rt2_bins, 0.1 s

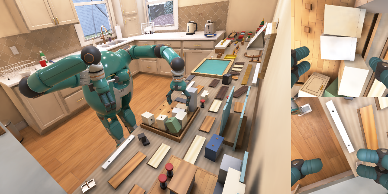R 398 -361 279, 0 -1 -100, 93 -36 0, 43, tips 0 -31 130, 12 30 131, -12 30 130. L 574 -3 134, 1 -1 -100, 99 14 0, 85, tips 0 52 145, 12 -50 147, -12 -51 146. Base. Camera 897 -688 639, -55 66 -51, 81 57 -13

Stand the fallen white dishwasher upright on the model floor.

0 128 128 128 128 128 128 168 128 128 128 128 128 128 128 128 128 128 128 128 128 128 128 82 128 128 128 128 128 128 128 128 128 128 128 128
